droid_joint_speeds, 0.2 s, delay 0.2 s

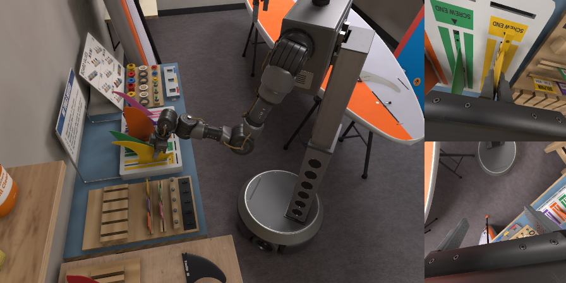R joints 139 18 -89 135 -63 43 -142, 302 -96 507, 0 0 -100, 0 100 0, 110. L joints 12 11 19 94 1 -88 17, 521 495 72, 29 23 -93, -61 79 1, 8. Torso joints 925. Base. Camera -126 1166 1105, 32 -60 -73, -89 -46 -1

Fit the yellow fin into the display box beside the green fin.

[0.00, -0.01, 0.00, -0.01, 0.00, 0.00, 0.00, 0.00, -0.07, 0.13, -0.23, -0.16, 0.15, 0.50, 0.13, 1.00, 0.000, 0.000, 0.000, 0.00]
